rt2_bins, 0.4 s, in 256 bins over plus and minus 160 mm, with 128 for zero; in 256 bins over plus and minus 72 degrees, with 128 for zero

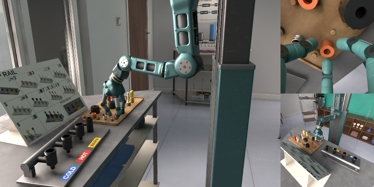R 352 -67 34, -1 0 -100, -100 0 1, 34, tips 0 -25 152, 22 13 152, -22 13 152. Base. Camera 43 930 439, 18 -94 -29, -98 -18 -3

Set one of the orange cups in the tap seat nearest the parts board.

0 128 128 128 128 128 128 208 128 132 128 125 126 128 131 126 128 128 128 128
